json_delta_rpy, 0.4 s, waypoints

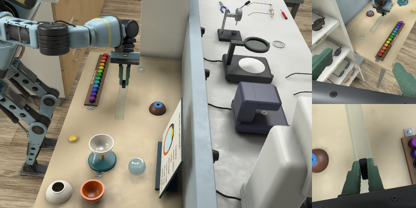R 560 -338 950, -1 -52 -85, -100 2 0, 13. L 411 140 1201, 46 -67 -58, -89 -38 -27, 110. Base. Camera 636 -1373 1781, 4 74 -67, 100 1 7

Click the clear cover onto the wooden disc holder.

{"right": {"position": {"x": -90.4, "y": 93.4, "z": -1.9}, "rotation": {"roll": -0.1, "pitch": 0.5, "yaw": -1.0}, "grip": 0.00}, "left": {"position": {"x": 0.2, "y": 0.1, "z": 0.2}}}
